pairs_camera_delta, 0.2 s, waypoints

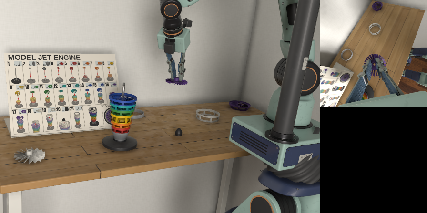R 61 -117 1369, 11 70 71, 92 20 -33, 16. Base. Camera 1300, 10 -95 -30

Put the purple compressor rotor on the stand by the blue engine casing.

position x=-51 y=-15 z=-34 rotation rx=+0.6 ry=-8.2 rz=-2.5 grip=-16 | base forward=+0 left=+0 turn_left=+0.0
